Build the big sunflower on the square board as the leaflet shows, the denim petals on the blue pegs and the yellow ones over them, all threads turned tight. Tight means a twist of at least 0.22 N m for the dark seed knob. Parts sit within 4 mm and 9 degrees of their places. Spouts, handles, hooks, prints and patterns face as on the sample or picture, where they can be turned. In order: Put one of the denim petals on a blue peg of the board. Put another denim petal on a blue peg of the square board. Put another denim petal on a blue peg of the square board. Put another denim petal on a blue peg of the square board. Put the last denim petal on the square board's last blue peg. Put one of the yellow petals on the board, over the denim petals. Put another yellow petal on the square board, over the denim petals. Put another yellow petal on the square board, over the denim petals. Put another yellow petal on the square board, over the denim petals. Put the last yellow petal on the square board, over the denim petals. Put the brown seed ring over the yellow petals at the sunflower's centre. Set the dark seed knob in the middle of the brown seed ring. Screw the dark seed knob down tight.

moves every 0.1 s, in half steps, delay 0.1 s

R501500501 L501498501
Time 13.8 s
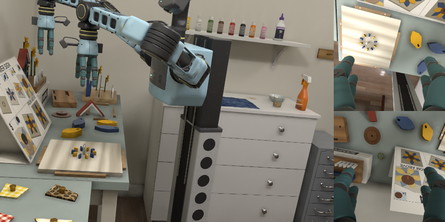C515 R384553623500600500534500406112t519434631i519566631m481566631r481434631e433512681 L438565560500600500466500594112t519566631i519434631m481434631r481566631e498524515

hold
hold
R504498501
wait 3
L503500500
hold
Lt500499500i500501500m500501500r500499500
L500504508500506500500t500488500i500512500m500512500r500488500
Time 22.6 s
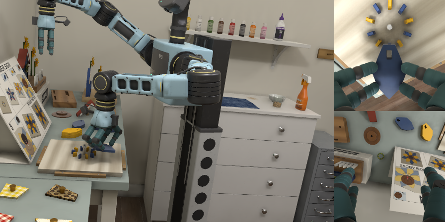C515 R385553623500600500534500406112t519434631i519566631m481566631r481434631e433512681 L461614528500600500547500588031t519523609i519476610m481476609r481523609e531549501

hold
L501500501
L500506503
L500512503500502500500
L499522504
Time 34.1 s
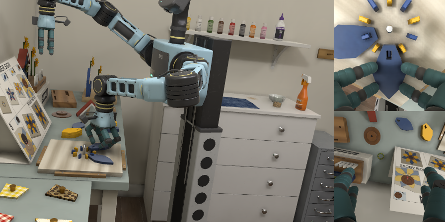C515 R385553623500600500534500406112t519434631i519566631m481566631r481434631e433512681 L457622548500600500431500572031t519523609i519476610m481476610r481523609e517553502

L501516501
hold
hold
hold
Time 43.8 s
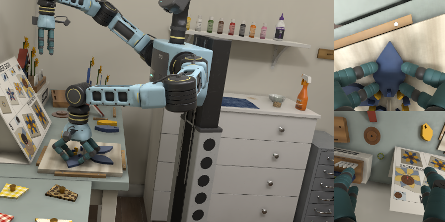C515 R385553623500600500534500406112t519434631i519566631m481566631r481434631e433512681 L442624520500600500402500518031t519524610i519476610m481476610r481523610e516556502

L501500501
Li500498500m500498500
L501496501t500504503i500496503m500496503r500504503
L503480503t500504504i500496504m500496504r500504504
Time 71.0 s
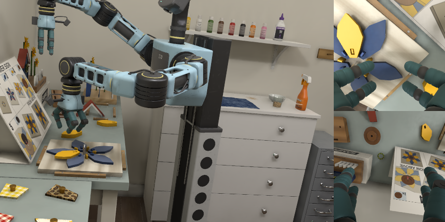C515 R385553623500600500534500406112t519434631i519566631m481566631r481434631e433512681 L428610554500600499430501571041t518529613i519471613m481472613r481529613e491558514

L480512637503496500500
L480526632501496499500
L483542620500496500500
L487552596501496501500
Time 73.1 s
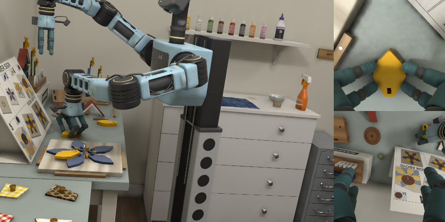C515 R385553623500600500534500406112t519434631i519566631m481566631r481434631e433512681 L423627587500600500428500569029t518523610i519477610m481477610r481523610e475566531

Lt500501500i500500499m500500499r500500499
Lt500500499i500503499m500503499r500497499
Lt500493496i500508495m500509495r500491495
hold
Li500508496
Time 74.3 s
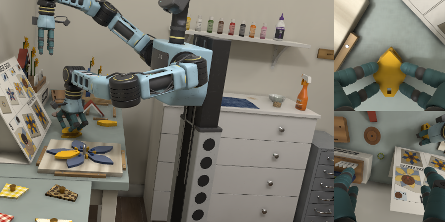C515 R385553623500600500534500406112t519434631i519566631m481566631r481434631e433512681 L423620585500600500426500567029t518523609i519477610m481477610r481523610e476564529

L539434423500458500500
L543452413499454499500
L543468408499452499500
L544480406499450499500
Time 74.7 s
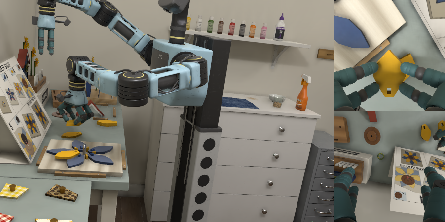C515 R385553623500600500534500406112t519434631i519566631m481566631r481434631e433512681 L429611572499600500412499548029t518523609i519477610m481477610r481523610e485560519

L544486406499450499500
L546492408499450499500
L546494408500450497500
L544498409501450499500
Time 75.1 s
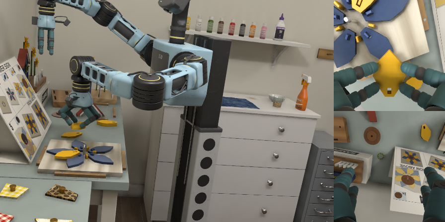C515 R385553623500600500534500406112t519434631i519566631m481566631r481434631e433512681 L436610557500600500402500521029t518523609i519477610m481477610r481523610e497559510

L544500409500450500500
L544502409499450499500
L544502409499450499500
L544504409499450499500
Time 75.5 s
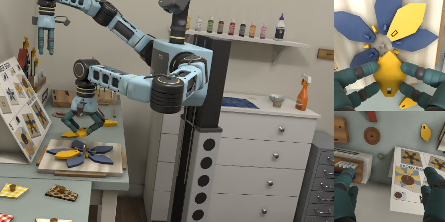C515 R385553623500600500534500406112t519434631i519566631m481566631r481434631e433512681 L443610542500600500400500493029t518523609i519477610m481477610r481523610e510558504

L544508409500450500500
L543516410499452499500
L540528416499454499500
L532542433499464499500
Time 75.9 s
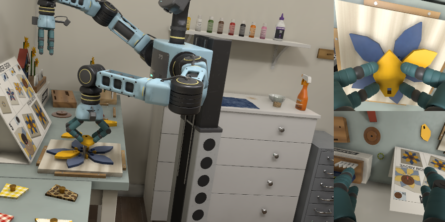C515 R385553623500600500534500406112t519434631i519566631m481566631r481434631e433512681 L450612527500600500406500466029t518523609i519477610m481477610r481523610e522557501

L519552460
L510546484
hold
L501512501499498501500
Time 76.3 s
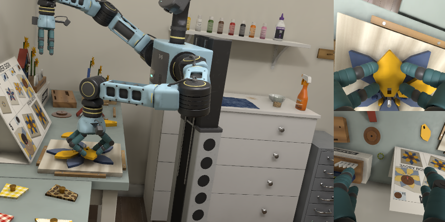C515 R385553623500600500534500406112t519434631i519566631m481566631r481434631e433512681 L452620522501600500410501457029t518523609i519477610m481477610r481523610e526558501

hold
hold
hold
hold
L503498503500502500500
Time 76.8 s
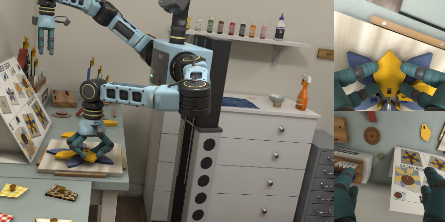C515 R385553623500600500534500406112t519434631i519566631m481566631r481434631e433512681 L452620522500600500410500456029t518523609i519477610m481477610r481523610e526558501

L503500503
L503504503
L501508501500502500500
L500512503
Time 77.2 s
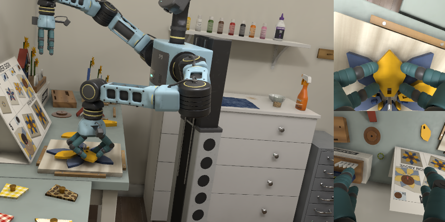C515 R385553623500600500534500406112t519434631i519566631m481566631r481434631e433512681 L453621522500600500410500457029t518523609i519477610m481477610r481523610e526558501

L501512501
hold
L501504501
hold
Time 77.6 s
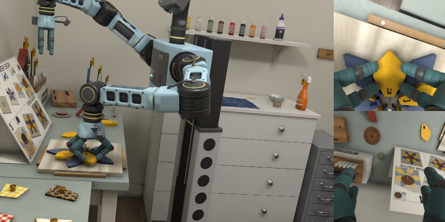C515 R385553623500600500534500406112t519434631i519566631m481566631r481434631e433512681 L453623522500600500409500458029t518523609i519477610m481477610r481523610e526559501

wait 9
Lt500497499i500504498m500504498r500496498
Lt500501500i500499500m500499500r500501500
Lt500502500i500498500m500498500r500502500
hold
Li500498500
hold
L503488503t500504504i500495504m500495504r500504504
L501470504
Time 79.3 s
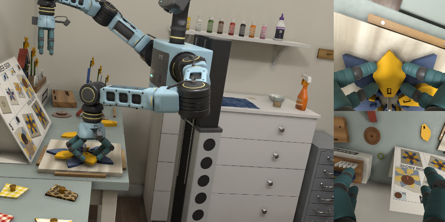C515 R385553623500600500534500406112t519434631i519566631m481566631r481434631e433512681 L452623522500600500409500458034t518525610i519475610m481475610r481525610e526559501

L493452518500508500500m500496503
L482438541500520500500r500502501
L472442565500534500500
L466454581500542500500
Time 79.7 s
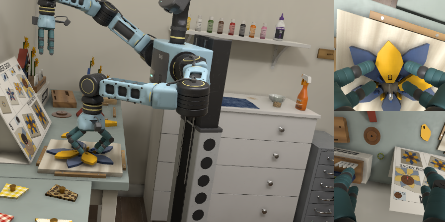C515 R385553623500600500534500406112t519434631i519566631m481566631r481434631e433512681 L451615525500600500407500463041t518529613i519471613m481471613r481529613e525558501

L461468588500546500500
L461478591500548500500
L460484592500548500500
L461490591500548500500
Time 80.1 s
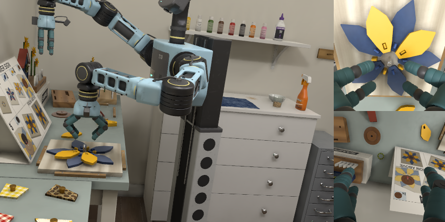C515 R385553623500600500534500406112t519434631i519566631m481566631r481434631e433512681 L444610541500600499400500491041t519529613i519471613m481471613r481529613e511559504

L460494592501548501500
L461496591501548501500
L461498591501548501500
L461502591501548501500
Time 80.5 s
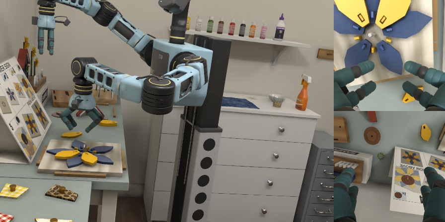C515 R385553623500600500534500406112t519434631i519566631m481566631r481434631e433512681 L437609555500600500402500519041t519529613i519471613m481471613r481529613e498561510

L461504591501548501500
L463508592500548500500
L463514592500548500500
L461520591501548501500
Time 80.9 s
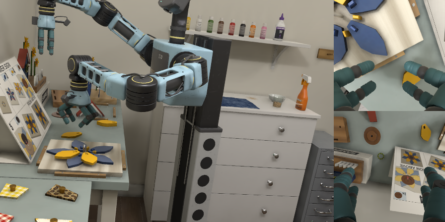C515 R385553623500600500534500406112t519434631i519566631m481566631r481434631e433512681 L431610568501600500409501542041t519529613i519471613m481471613r481529613e489562516

L461532588501546501500
L464548585501546501500
L473556568500536503500
L481558545500524503500
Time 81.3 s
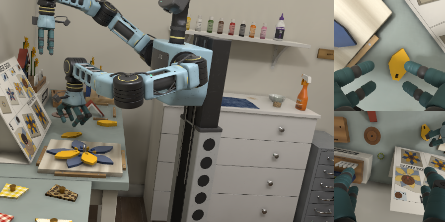C515 R385553623500600500534500406112t519434631i519566631m481566631r481434631e433512681 L424617584501600500425501566041t519529613i519471613m481471613r481529613e477565529

L492544523
hold
L501510501501502501500
hold
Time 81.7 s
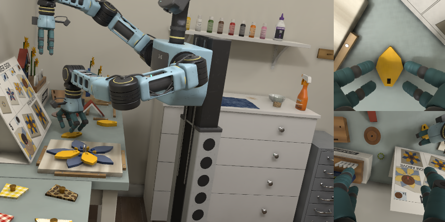C515 R385553623500600500534500406112t519434631i519566631m481566631r481434631e433512681 L423623587500600500428500570041t519529613i519471613m481471613r481529613e475567532

hold
hold
L503502500
L503510500499502501500
L503518500499504501500
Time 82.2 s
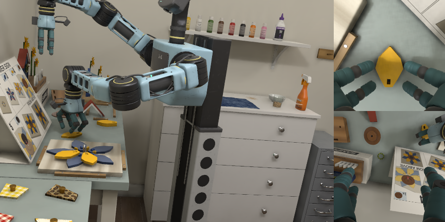C515 R385553623500600500534500406112t519434631i519566631m481566631r481434631e433512681 L423624587500600500429500570041t519529613i519471613m481471613r481529613e476567531

L501526499
L501526499
L503522500
L503514500t500496496i500504496m500504496r500496496
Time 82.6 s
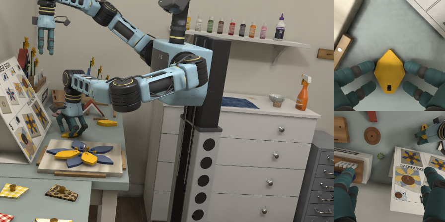C515 R385553623500600500534500406112t519434631i519566631m481566631r481434631e433512681 L423628587500600500430500571041t519529613i519471613m481471613r481529613e476569532

Lt500492496i500509496m500509496r500491496
Lt500492496
Lt500492498i500509498m500509498r500491498
Lt500501500i500499500m500500499r500500499
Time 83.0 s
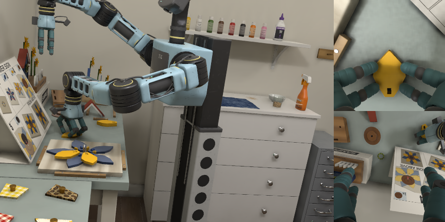C515 R385553623500600500534500406112t519434631i519566631m481566631r481434631e433512681 L423629587500600500430500571029t518523610i519477610m481477610r481523610e476569532

Lt500500499i500502498m500503498r500498498
Lt500499498i500503497m500504497r500497497
Lt500494497i500508496m500508496r500492496
Li500508496m500509496r500491496
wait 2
L503480500
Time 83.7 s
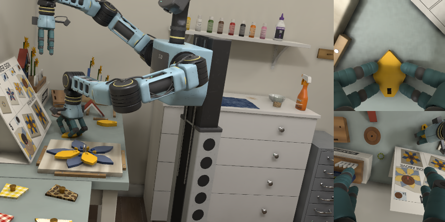C515 R385553623500600500534500406112t519434631i519566631m481566631r481434631e433512681 L423629587500600500430500571029t518523609i519477610m481477609r481523609e476569532

L503458497500504500500
L505424480500518500500
L509402456500538500500
L516406423500564500500
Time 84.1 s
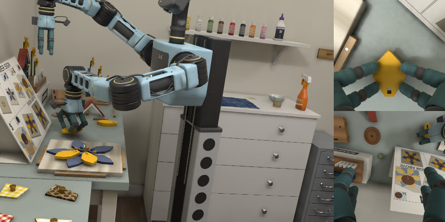C515 R385553623500600500534500406112t519434631i519566631m481566631r481434631e433512681 L423621585500600500433500575029t518523609i519477610m481477610r481523610e476567531

L521426401500584500500
L524456387500596500500
L524478381500602500500
L525494379499604499500
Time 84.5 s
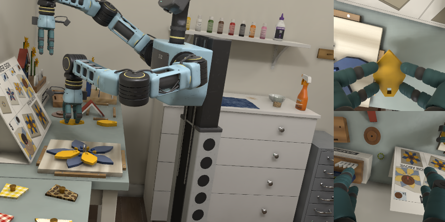C515 R385553623500600500534500406112t519434631i519566631m481566631r481434631e433512681 L426610567499600501480499598029t518522609i519477610m481477610r481523610e486559518

L524504381499602499500
L523522388499596499500
L520540402499586499500
L515554433499560499500
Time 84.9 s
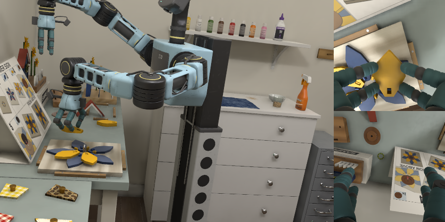C515 R385553623500600500534500406112t519434631i519566631m481566631r481434631e433512681 L430613549500600501534499594029t518522609i519477610m481477610r481523610e496559510

L509556465
L506540489499512501500
hold
hold
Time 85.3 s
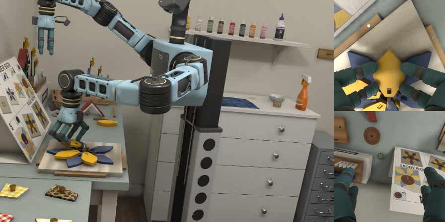C515 R385553623500600500534500406112t519434631i519566631m481566631r481434631e433512681 L431620544500600501547499588029t518522609i519477610m481477610r481523610e499561509

hold
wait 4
L500500503
hold
hold
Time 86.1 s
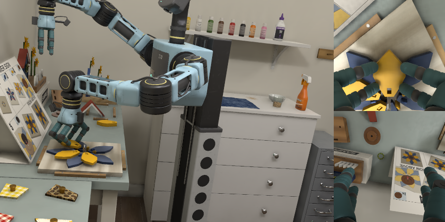C515 R385553623500600500534500406112t519434631i519566631m481566631r481434631e433512681 L431620544500600500547500588029t518522609i519477610m481477610r481523610e499561509

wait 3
L503500503500502500500
L503504503
L503508503
L501510501
L503512500
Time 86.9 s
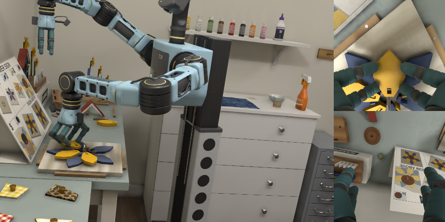C515 R385553623500600500534500406112t519434631i519566631m481566631r481434631e433512681 L431621545500600500548500588029t518522609i519477610m481477610r481523609e499562509

hold
hold
L501500501
hold
